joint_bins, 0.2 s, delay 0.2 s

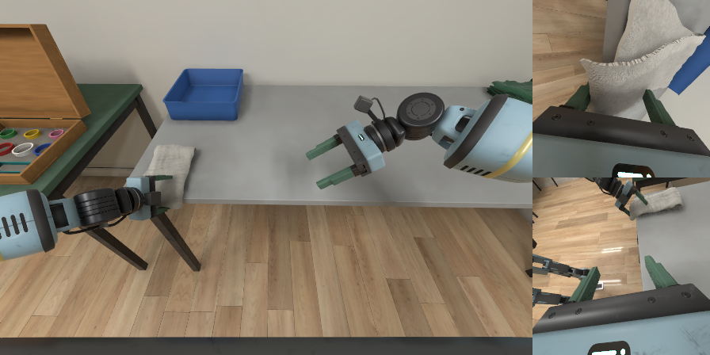R joints 110 50 -89 96 136 -56 -69, 511 -115 184, -10 82 -56, 99 12 1, 80. L joints 96 64 -101 105 -152 27 -16, 579 306 6, 70 -26 -67, 69 0 72, 82. Torso joints 413. Base. Head 0 49. Camera 189 0 517, 66 0 -75, 0 -100 0

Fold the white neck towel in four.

128 128 128 128 128 128 128 185 127 133 130 136 126 132 129 137 128 128 128 128 128 128
